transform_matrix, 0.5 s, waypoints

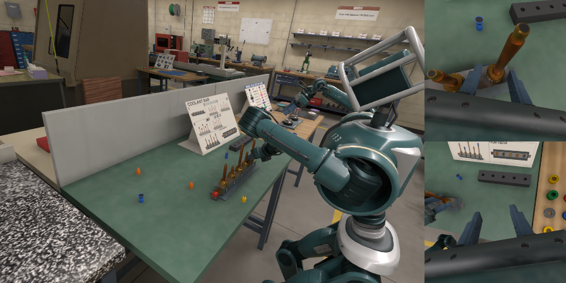R 400 -404 265, 58 21 -79, 35 -94 1, 50. L 446 -136 64, 63 -31 -71, -45 -89 -1, 46. Base. Camera 116 833 586, 46 -78 -42, -83 -54 10
right matrix: 0.735 0.351 0.581 0.400 0.283 -0.936 0.207 -0.404 0.617 0.012 -0.787 0.265; gripper: 0.050
left matrix: 0.630 -0.452 0.632 0.446 -0.327 -0.892 -0.311 -0.136 0.704 -0.011 -0.710 0.064; gripper: 0.046
base: 0.000 0.000 0.000

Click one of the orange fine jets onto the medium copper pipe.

right matrix: 0.735 0.351 0.581 0.400 0.283 -0.936 0.207 -0.404 0.617 0.012 -0.787 0.264
left matrix: 0.635 -0.453 0.626 0.424 -0.331 -0.892 -0.309 -0.126 0.698 -0.011 -0.716 0.110
